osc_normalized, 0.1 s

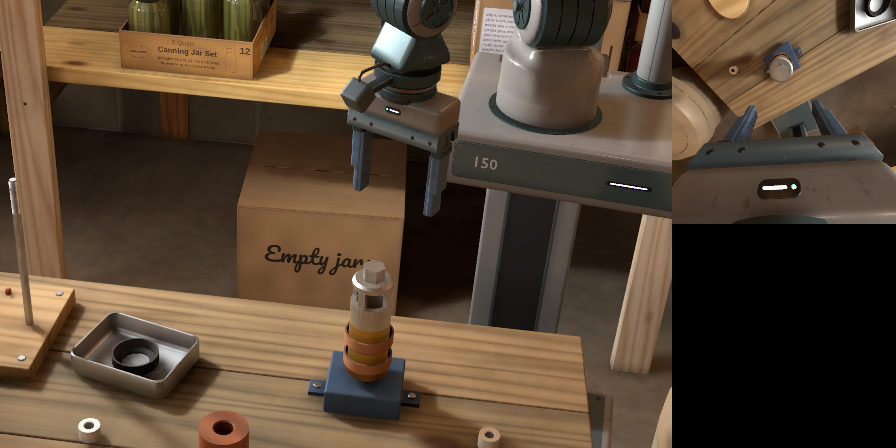R 518 -134 265, 1 0 -100, -32 -95 0, 80. Base. Camera 1580 41 879, -83 -19 -52, -25 97 5

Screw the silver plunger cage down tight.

[-0.006, 0.001, 0.005, -0.001, -0.003, 0.005, -0.45, 0.000, 0.000, 0.000]
